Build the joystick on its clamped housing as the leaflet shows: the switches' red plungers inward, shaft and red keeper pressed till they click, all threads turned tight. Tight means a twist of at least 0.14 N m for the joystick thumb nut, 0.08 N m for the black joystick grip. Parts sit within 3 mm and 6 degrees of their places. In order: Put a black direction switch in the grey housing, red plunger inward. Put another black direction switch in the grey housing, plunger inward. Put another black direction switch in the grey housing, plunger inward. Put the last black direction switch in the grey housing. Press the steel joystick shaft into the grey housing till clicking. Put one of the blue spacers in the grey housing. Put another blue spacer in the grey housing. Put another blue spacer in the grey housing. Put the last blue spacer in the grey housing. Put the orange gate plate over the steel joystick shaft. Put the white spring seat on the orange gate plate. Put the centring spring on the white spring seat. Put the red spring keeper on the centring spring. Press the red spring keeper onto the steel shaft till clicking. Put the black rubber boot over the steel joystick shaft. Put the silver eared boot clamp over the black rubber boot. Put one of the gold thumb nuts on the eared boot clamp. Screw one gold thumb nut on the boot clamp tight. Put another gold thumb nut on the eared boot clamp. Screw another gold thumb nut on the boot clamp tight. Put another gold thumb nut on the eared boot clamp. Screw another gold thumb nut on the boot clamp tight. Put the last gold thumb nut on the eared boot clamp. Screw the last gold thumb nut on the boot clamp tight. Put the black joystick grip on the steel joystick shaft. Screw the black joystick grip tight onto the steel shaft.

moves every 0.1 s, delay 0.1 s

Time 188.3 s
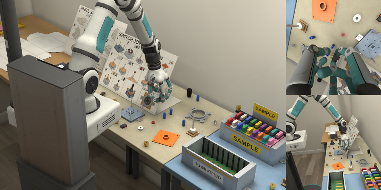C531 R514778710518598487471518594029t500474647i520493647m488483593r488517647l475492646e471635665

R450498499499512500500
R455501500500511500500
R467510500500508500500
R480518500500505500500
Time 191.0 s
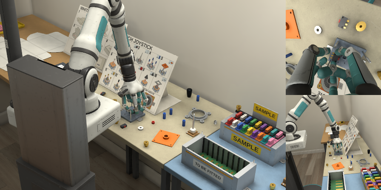C531 R492795710518597483487520597029t500474647i520493647m488483593r488517647l475492646e465643678

R500499499
R500500499
R500503499
R500506499
R500507499
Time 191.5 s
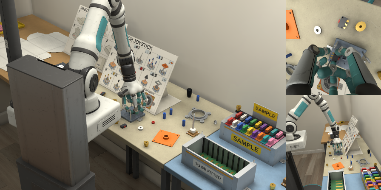C531 R492796710517597483487520597029t500474647i520493647m488483593r488517647l475492646e465644679

R500505499501500500500
R500504499
R501504499
R501503499
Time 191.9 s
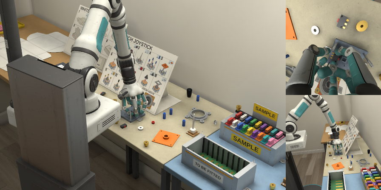C531 R492799710517597483487519597029t500474647i520493647m488483593r488517647l475492646e466646680

R500501499
R500500499
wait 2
Ri507498500r496506500
Ri510497500r494508500
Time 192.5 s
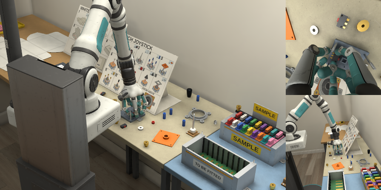C531 R492799710517597483487519597029t500474647i520493647m488483593r488517647l475492646e466646680

Ri509497499r494508499
Ri504498500r497504500
Ri499500500r500499500
Ri497501501r502498501
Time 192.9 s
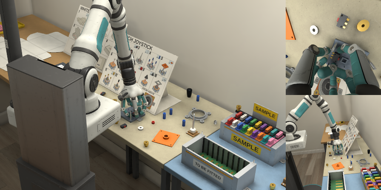C531 R492799710517597483487519597035t500474647i529490646m488483593r483524646l475492646e466646680

hold
Ri498501500
Ri497501500
Rr500499500
Ri499501500
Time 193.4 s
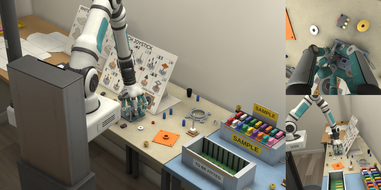C531 R492799710517597483487519597033t500474647i524492647m488483593r484522647l475492646e466646680

hold
R500498499i501500500
R500492499
R499485499500498500500
R495475501500488503500
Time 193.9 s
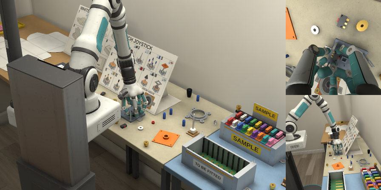C531 R492796710518597483486519597033t500474647i525492647m488483593r484521647l475492646e465644679

R489469504499476505500
R485474504499466507500
R484482505500460508500
R485489505500458507500
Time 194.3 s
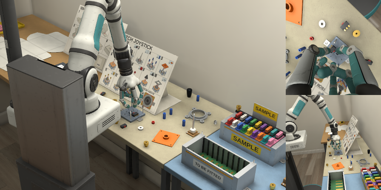C531 R486786712515598489448517584033t500474647i525492647m488483593r484521647l475492646e461637672

R485493505501457506500
R484496504501456505500
R485498503502456504500
R485499504502457503500
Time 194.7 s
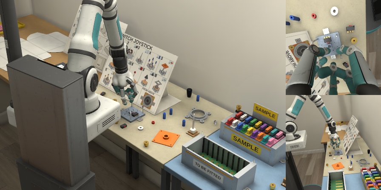C531 R479784715510600500404510526033t500474647i525492647m488483593r484521647l475492646e458632668

R485499505503458502500
R484500505503459501500
R483500505503460500500
R481501507504462499500
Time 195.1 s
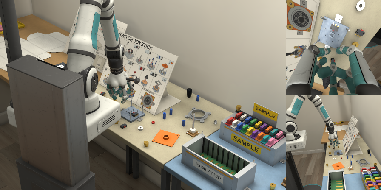C531 R471784719506599509407508465033t500474647i525492647m488483593r484521647l475492646e455631667

R475503513504466498500
R470508518503472498500
R472519518502482499500
R480527514501492500500
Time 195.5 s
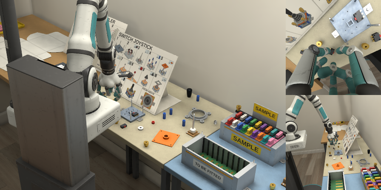C531 R459789726503599515429513431033t500474647i525492647m488483593r484521647l475492646e451635673

R490525507501497501500
R497517501501498501500
R500507498501499500500
hold
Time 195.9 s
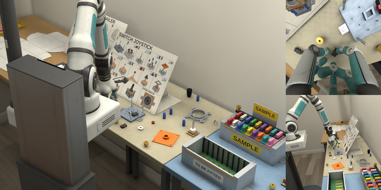C531 R457797728502599516431513428033t500474647i525492647m488483593r484521647l475492646e450641680

hold
R500499499
R500500499500501500500
R501500500500505500500
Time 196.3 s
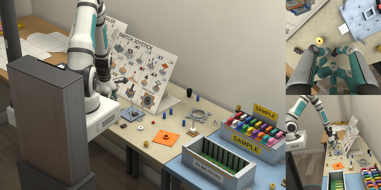C531 R457797728502599516431513429033t500474647i525492647m488483593r484521647l475492646e450641680

R502501500500509500500
R502504501500511500500
R501507502500511500500
R501510502500507500500
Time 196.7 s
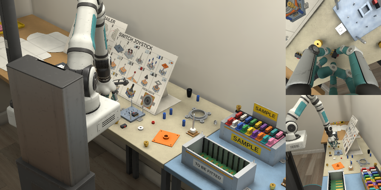C531 R457799729505599515421513440033t500474647i525492647m488483593r484521647l475492646e450643682

R501511500
R501506499
hold
hold
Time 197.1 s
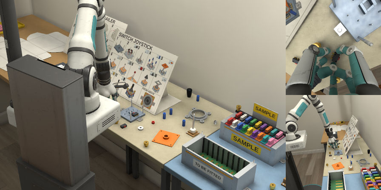C531 R458803730505599515420513442033t500474647i525492647m488483593r484521647l475492646e450645684

Ri498500500r501498500
Ri494502500r504495500
hold
hold
Rr502498499
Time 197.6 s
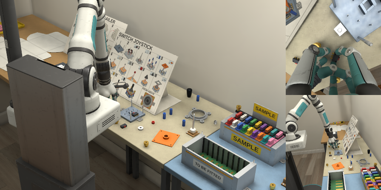C531 R458802730505599515420513442030t500474647i521493647m488483593r487518648l475492646e450645684

Ri497501498r503497498
Ri495502497r504496497
Ri494502496r504495496
Ri494503496r505495496
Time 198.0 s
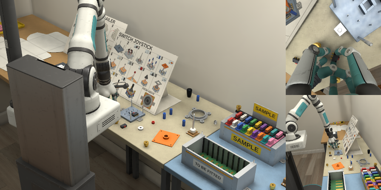C531 R458802730505599515420513442029t500474647i520493647m488483593r487517647l475492646e450645684

Ri494504497
Ri494505497r506496497
hold
hold
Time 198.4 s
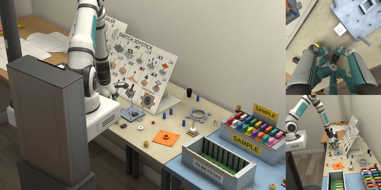C531 R458803730505599515420513442029t500474647i520493646m488483593r488516646l475492646e450645684

R501491499
R505482498500501500500
R516472494500504500500
R529467491500508500500
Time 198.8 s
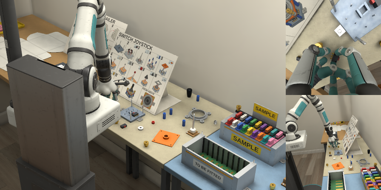C531 R461796729506599515418513444029t500474647i520493646m488483593r488516646l475492646e451640679

R542472487500512500500
R550481484500515500500
R552489484500520500500
R549496485500525500500
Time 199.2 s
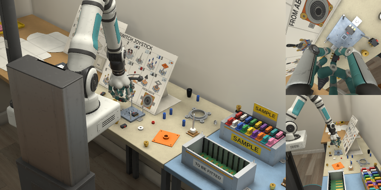C531 R481787723508599513407512465029t500474647i520493646m488483593r488516646l475492646e460634670

R536508492500522500500
R521518498500515499500
R509520500500507499500
R503514499
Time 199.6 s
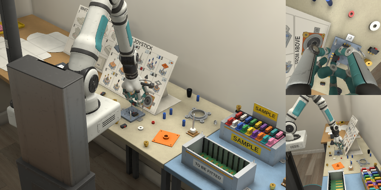C531 R492793721511599511402513487029t500474647i520493646m488483593r488516646l475492646e467639673

R500507498
hold
hold
hold
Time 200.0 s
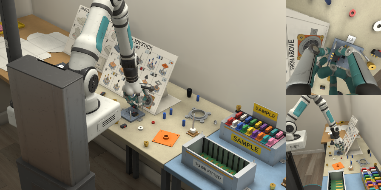C531 R492795721511599511402513487029t500474647i520493646m488483593r488516646l475492646e467641674

R500503500500501499500
R500507500500502499500
R500508499
R501506499501501500500
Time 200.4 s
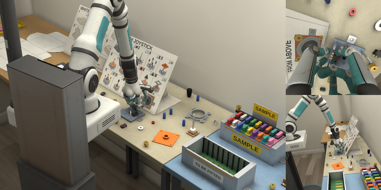C531 R492798721513599511402514489029t500474647i520493646m488483593r488516646l475492646e468642676

R501504499
R500503499
R500502499
R500502499
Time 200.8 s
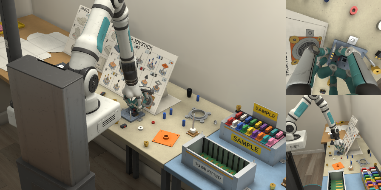C531 R492799721513599511401514490029t500474647i520493646m488483593r488517646l475492646e468644677

hold
hold
hold
Ri507498500r494508499
